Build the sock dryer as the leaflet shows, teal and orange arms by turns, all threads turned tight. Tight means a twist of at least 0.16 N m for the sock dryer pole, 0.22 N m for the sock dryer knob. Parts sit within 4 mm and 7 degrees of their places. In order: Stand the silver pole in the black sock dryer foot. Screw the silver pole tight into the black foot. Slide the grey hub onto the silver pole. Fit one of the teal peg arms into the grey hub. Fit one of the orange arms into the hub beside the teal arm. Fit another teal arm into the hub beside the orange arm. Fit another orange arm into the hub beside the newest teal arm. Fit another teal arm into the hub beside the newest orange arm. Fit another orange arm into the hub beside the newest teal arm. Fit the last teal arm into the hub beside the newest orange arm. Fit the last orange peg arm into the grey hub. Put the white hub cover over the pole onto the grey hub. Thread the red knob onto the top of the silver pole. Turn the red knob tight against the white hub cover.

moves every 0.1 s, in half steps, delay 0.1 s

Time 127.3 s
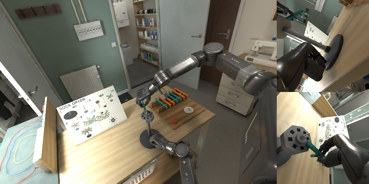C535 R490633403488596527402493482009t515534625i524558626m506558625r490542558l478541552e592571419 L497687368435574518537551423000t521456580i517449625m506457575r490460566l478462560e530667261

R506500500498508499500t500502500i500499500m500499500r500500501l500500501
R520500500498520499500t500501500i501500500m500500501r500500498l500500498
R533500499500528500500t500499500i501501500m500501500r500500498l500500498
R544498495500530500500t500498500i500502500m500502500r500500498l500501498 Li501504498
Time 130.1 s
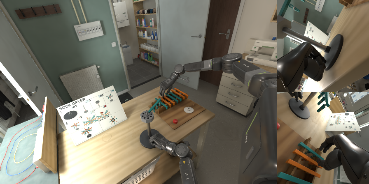C535 R532658455482597517414493450026t514526624i524567625m506567625r490540566l479539559e625591424 L497687368435574518537551423000t521456580i517449625m506457575r490460566l478462560e530667261

R502578505e476532501 Li501504498
R500558500 Li501504498
R496534498 Li501504498
R498516499 Li501504498
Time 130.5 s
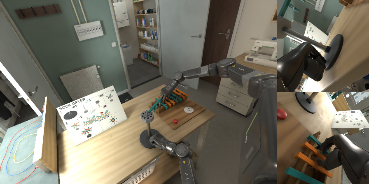C535 R533673456482597517414493449026t514526624i524567625m506567625r490540566l479539559e620598424 L497687368435574518537551423000t521456580i517449625m506457575r490460566l478462560e530667261

Li501504498
Li501504498
Rt501499501 Li501504498
Rt501501501i500498500m500498500 Li501504498
R499500497499498502500t501507500i500496500m500496500 Li501504498
R498500495t500505500i500496500m500496500 Li501504498
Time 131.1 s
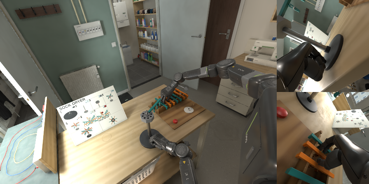C535 R533674456482597517414493449024t515527625i524566625m506566625r490540566l479539559e620599424 L497687368435574518537551423000t521456580i517449625m506457575r490460566l478462560e530667261

Rt500505500i500496500m500495500 Li501504498
Rt500504500i500496500m500495500 Li501504498
R498500499i500496500m500495500 Li501504498
Rt500505498i500498499m500498499 Li501504498
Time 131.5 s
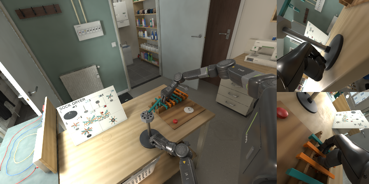C535 R533674455481597516415492448012t515534624i524561625m506560625r490540566l479539559e620600424 L497687368435574518537551423000t521456580i517449625m506457575r490460566l478462560e530667261

Rt501516494i499493497m499493496r500501498l500500498 Li501504498
Rt503526489i498488495m499489494r500500497 Li501504498
Rt504529486i497486494m499486493l501500497 Li501504498
R498494499t505533483i497483493m499484492r500500497 Li501504498
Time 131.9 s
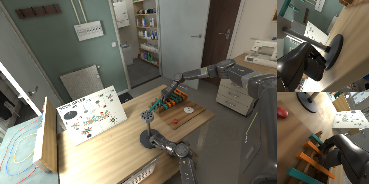C535 R533674456481597516415492448007t515537623i524559624m506559624r490540564l478539557e620600424 L497687368435574518537551423000t521456580i517449625m506457575r490460566l478462560e530667261

R499476497t504532484r500500497l501501498 Li501504498
R498454499t504531484l501501498 Li501504498
R498430499t504529486i497485494m500486493r500500497l500500498 Li501504498
R498410499t503526488i498487495m500487494l500500498e522458500
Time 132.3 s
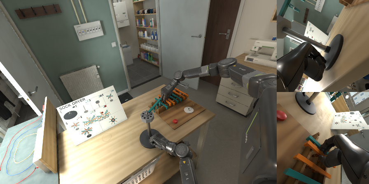C535 R533668456481597516415492448006t515538623i524559624m505558624r490540561l479540555e621598424 L497687368435574518537551423000t521456580i517449625m506457575r490460566l478462560e530667261

R494394493t503524490i498488496m500489495r500501497l500500498e519452501
R490384487502502501500t502522491l500501498e519452501
R483386478501504503500t502520491i498489496m500490495e519460497
R476384470501506503500t502518493i499490497m500491496r499501498l500501499e514460497
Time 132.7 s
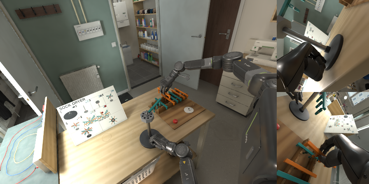C535 R532647454480597517415492449006t515537623i523559625m505559624r491541558l479540552e625589424 L497687368435574518537551423000t521456580i517449625m506457575r490460566l478462560e530667261

R467392460501506503500t502516494i499491497m500492497l500501499e508464497
R459398452502508505500i499492497r499501499e501466498
R450410440501512507500t501515494r500502499e494464498
R442422428503514508500t501515495m500493497
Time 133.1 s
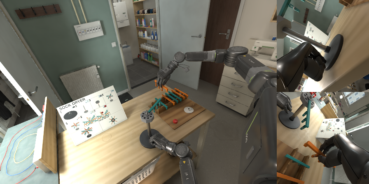C535 R525626446478596519412490453007t515537623i524559625m506559625r490542556l478542551e627582424 L497687368435574518537551423000t521456580i517449625m506457575r490460566l478462560e530667261

R433444417503516508500i499493498
R428464413502516510500t502517494i498492497m500492496
R425484410502516510500
R423496405504518510500e443462496
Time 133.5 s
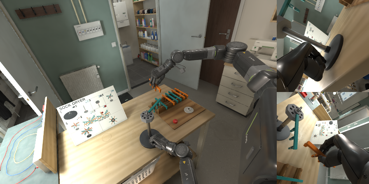C535 R512616430475594524408485463007t515537624i523559625m506559625r490543556l478542551e623575423 L497687368435574518537551423000t521456580i517449625m506457575r490460566l478462560e530667261

R423504405504518510500t501515494i499493497e436460492
R423508405504518510500
R432520415502516510500
R442534428503514508500t502518493i499491497m499492496
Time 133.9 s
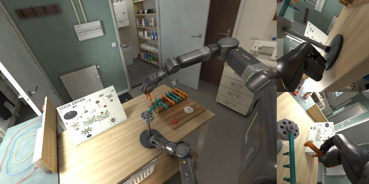C535 R497617411472591530406480473007t515537624i523559624m507558625r490543556l478542551e610568422 L497687368435574518537551423000t521456580i517449625m506457575r490460566l478462560e530667261

R462544456502510505500t502522491i499490496m499490495
R481546479t502523490i498489496
R493532495499502502500m499489495
hold
